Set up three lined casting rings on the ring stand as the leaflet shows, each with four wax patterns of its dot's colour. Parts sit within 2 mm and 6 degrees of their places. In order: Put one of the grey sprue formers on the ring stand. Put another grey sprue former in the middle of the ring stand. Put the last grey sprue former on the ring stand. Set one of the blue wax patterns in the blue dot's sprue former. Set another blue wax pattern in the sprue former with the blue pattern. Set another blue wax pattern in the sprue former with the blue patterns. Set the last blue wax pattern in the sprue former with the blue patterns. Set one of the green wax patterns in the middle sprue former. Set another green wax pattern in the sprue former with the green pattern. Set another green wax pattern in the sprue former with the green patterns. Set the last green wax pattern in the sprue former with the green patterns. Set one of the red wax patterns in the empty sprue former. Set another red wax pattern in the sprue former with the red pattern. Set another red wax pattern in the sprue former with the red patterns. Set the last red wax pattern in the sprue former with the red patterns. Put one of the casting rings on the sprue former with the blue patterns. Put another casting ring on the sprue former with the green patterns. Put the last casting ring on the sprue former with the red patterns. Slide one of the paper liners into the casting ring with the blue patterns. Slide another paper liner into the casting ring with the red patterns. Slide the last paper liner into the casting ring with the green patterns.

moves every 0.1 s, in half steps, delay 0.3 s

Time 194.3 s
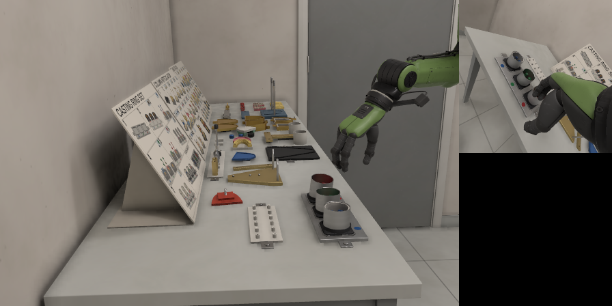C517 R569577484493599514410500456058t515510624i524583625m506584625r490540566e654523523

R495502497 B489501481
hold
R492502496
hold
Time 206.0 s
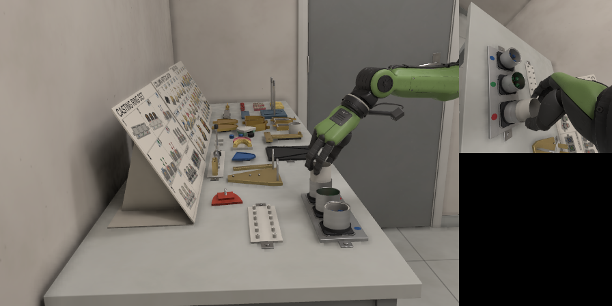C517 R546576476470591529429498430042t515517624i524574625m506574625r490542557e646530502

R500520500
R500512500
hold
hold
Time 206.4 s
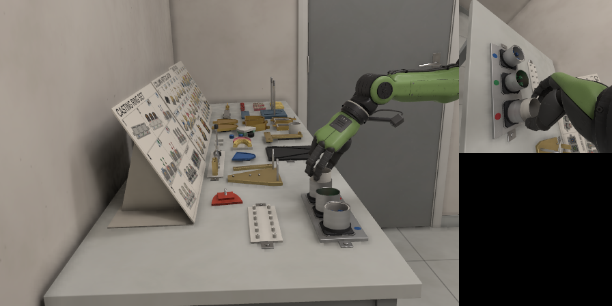C517 R546581477470591529429499430042t515517624i524574625m506574625r490542557e646530502

Rt501506499i499497500
Rt500502500i500499500m500499500
Rt500499500i500501500m500501500
Rt500498500i500502500m500502500
Rt500497500i500503500m500504500
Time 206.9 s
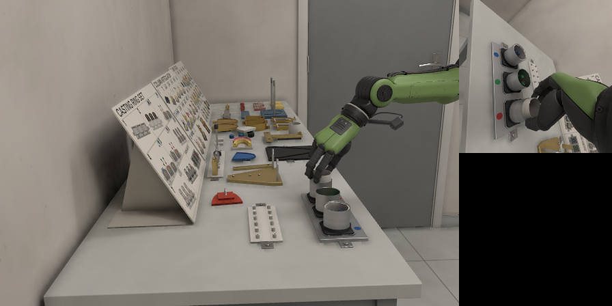C517 R546581477470591529429499430043t515517624i524575625m506574625r490542557e646530502

Rt500496500i500504500m500505500
Rt500495500i500507500m500507500r500499504
Rr500499505
Rr500498506
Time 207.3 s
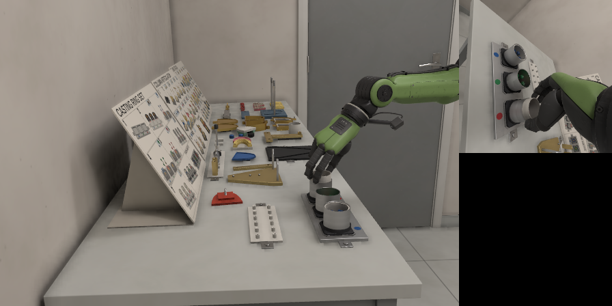C517 R546581477470591529429499430048t515514624i524577625m506577625r490542557e646530502

Rr500499505
R501496502500502500500
R496478508497506499500r500500502
R493462522493512498500
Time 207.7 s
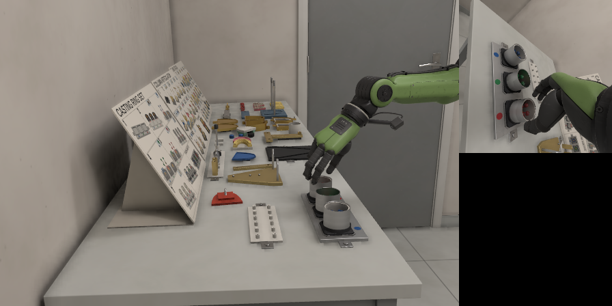C517 R546581477470591529429499430058t515510624i524583625m506583625r490540564e646530502

R482464551490526495500
R474474582489538493500
R466484600488544491500
R466492604488548491500
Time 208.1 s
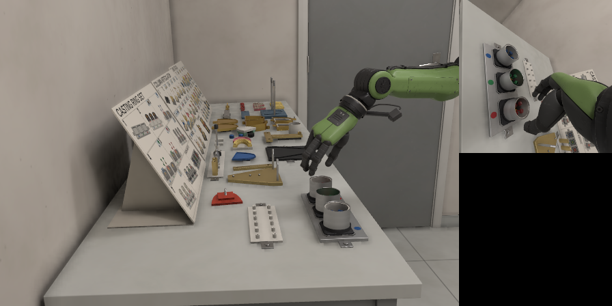C517 R545576480473592528424497435058t515510624i524583625m506583625r490540566e645530504

R466498606488550491500
R466498606489552493500
R466500606488554496500
R464502607489556498500
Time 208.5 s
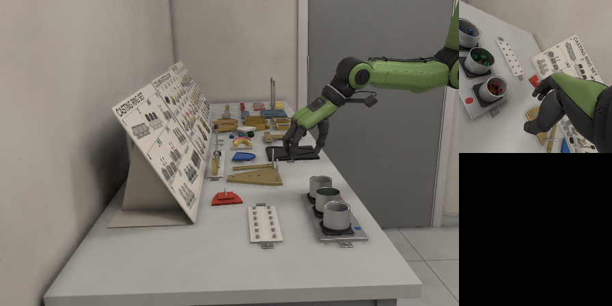C517 R538573503490596525405498469058t515510624i524583625m506583625r490540566e636527521

R467504608487558498500
R467504608487558500500
R469504607486560503500
R471504608487560505500
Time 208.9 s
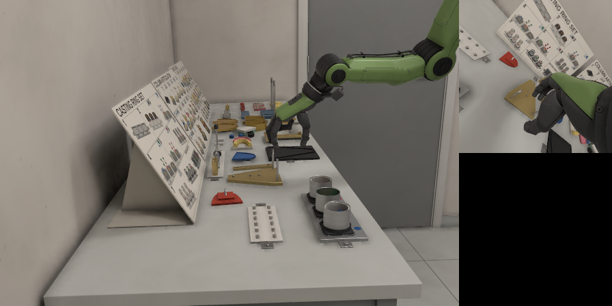C517 R531574525501599517400500510058t515510624i524583625m506583625r490540566e627522531

R473504606486560509500
R474506605485560512500
R476506603484560514500
R479508593485556516500
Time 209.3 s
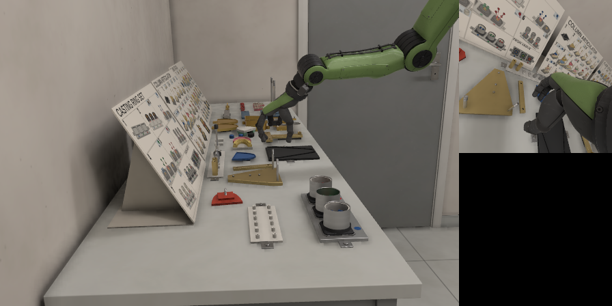C517 R525576547503600505414500552058t515510624i524583625m506583625r490540566e618516538

R483510576487544516500
R491510557490532514500
R496506531495518508500
hold
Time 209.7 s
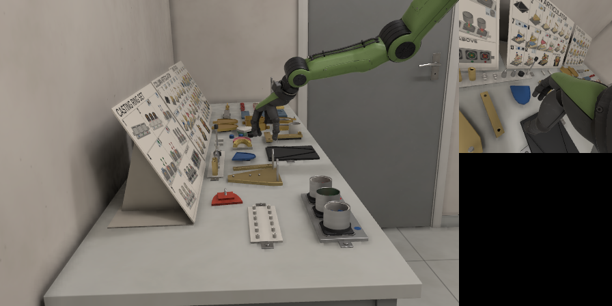C517 R520578564494600495439500579058t515510624i524583625m506583625r490540566e611511540

hold
hold
hold
hold
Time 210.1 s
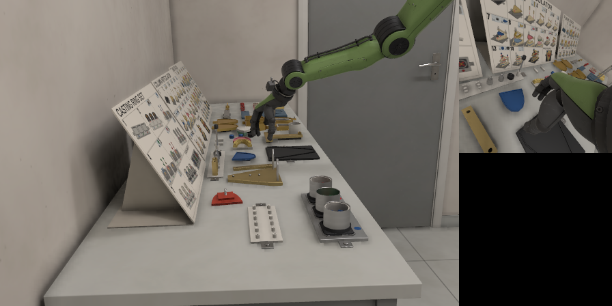C517 R519579569488599492448500586058t515510624i524583625m506583625r490540566e607508541

B502500497
B507500487
B515500473
R498502501 B524499459
R496502502 B531499447
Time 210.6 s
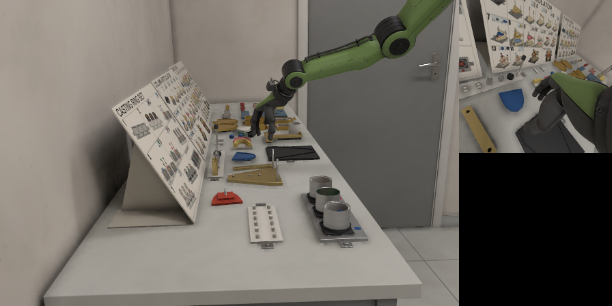C517 R519579570488599493448500586058t515510624i524583625m506583625r490540566e608509542

B536498438
R498502501 B540497431
B543497426
R503500501 B544497426
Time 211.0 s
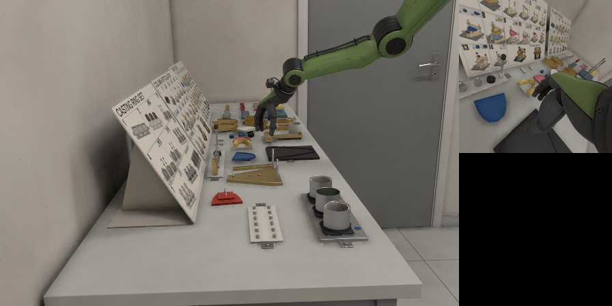C517 R523579588487599495460500592058t515510624i524583625m506583625r490540566e607509549

B544497426
R501500502500502500500 B542497429
B538497435
B533498444
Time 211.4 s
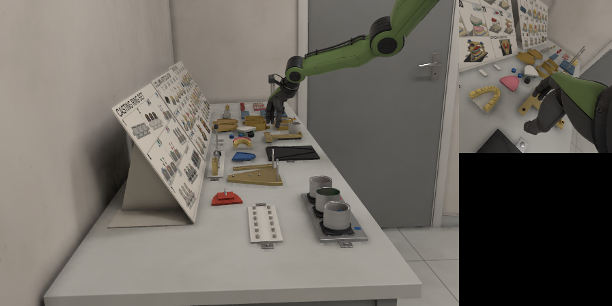C517 R535579617487599498481500598058t515510624i524583625m506583625r490540566e609509560

R501498499 B526498456
B519499468
B511499481
R500496497
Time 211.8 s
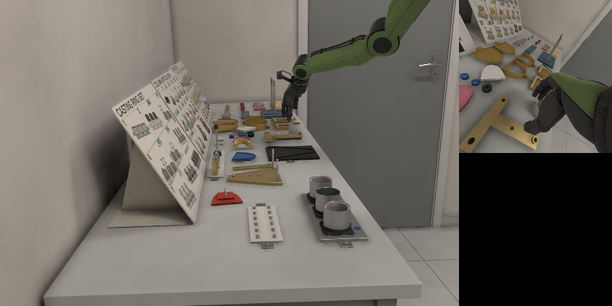C517 R548580637486599500499500600058t515510624i524583625m506583625r490540566e611509567

R500496497500498500500
hold
R501500498
hold
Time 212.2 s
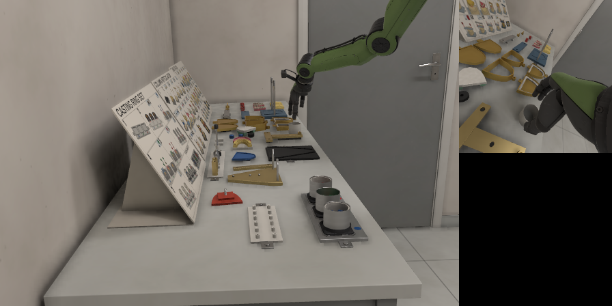C517 R553579643486599500505500600058t515510624i524583625m506583625r490540566e612509570

hold
hold
hold
R507518508501492498500 B500500500
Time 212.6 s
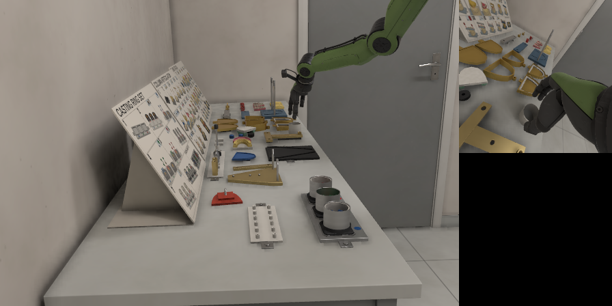C517 R554579643486599500504500600058t515510624i524583625m506583625r490540566e612509570

R511540515502484497500
R509546511500486497500
R504540505498492499500
R502522501
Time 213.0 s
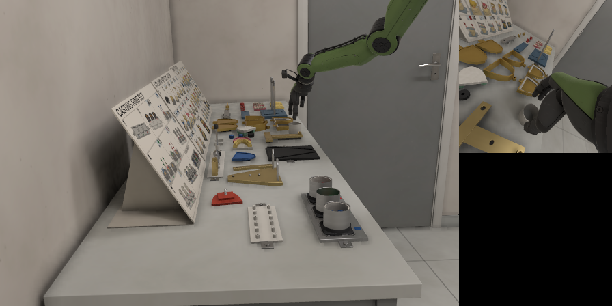C517 R555582644487599501500499600058t515510624i524583625m506583625r490540566e609508570

hold
hold
hold
hold
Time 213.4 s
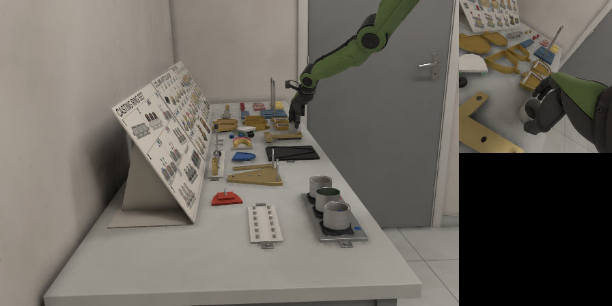C517 R555589645488599499495500600058t515510624i524583625m506583625r490540566e604505571

hold
R500500500
hold
hold
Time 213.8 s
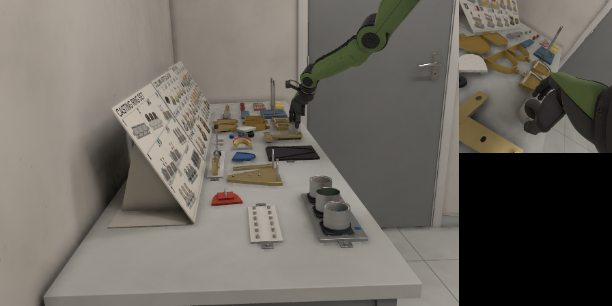C517 R555589645488599499495500600058t515510624i524583625m506583625r490540566e604506571

Rt500504500i500496500m500496500
Rt500505500i500495500m500495500
R500500500t500505500i500495500m500495500
Rt500504500i500495500m500495500
Rt500504500i500495500m500495500
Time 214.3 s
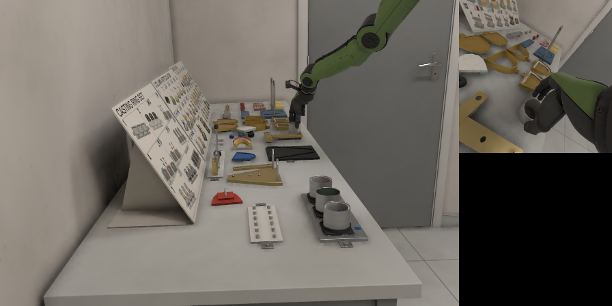C517 R556589645488599499495500600055t515511624i524582625m506582625r490540566e604505571

Rt500504500i500495500m500495500
Rt500499500i500495500m500495500
Rt500501500i499499500m500499500
Rt500507499i499498499m500498499r500500499
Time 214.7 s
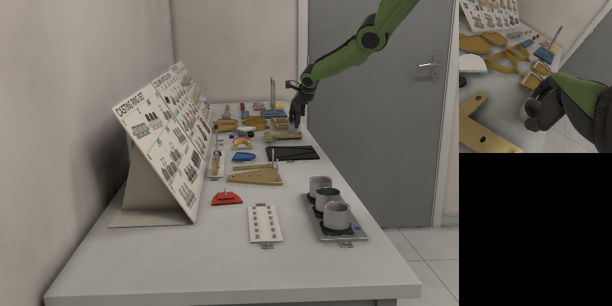C517 R556589645488599499495500600045t515516625i524576625m506576625r490540566e604505571

Rt500510499r500500497
R500496500500502500500t500510499i500497500m500497499
R500476500500508500500t501508499i500496500r500500497
R500452500502514501500m500496499r500500497
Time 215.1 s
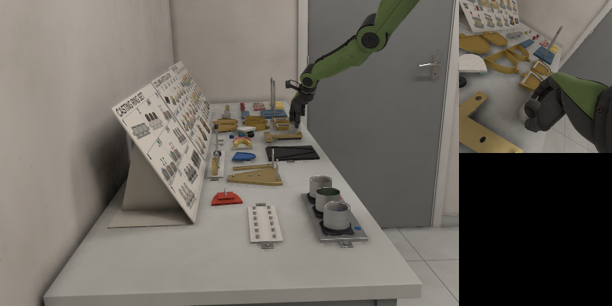C517 R556589645488599499495500600043t515516624i524574625m506574625r490540565e604505571

R500426497501520498500
R498414489501518496500t500507499r500500497
R488426459501498491500
R478450425500476483500
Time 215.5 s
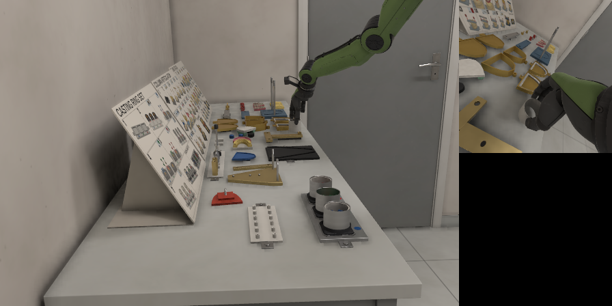C517 R556582645488599501502500600042t515517624i524575626m506574625r490540561e611508571

R472468406500464483500r500501499
R473482398499460487500
R472492396497460490500
R472494396498460493500r500501499
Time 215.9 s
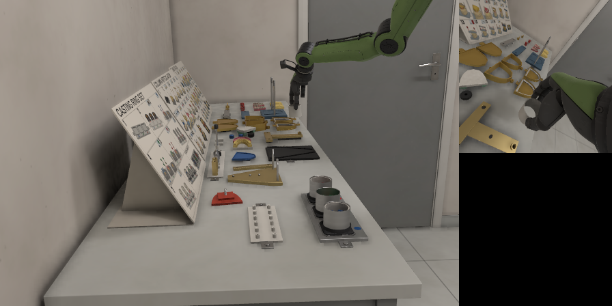C517 R553568635496600501497499600042t515517624i524574626m506574625r490540559e620511568

R471498394496462495500
R474500394497462498500
R474500394496462499500
R474500394496464502500
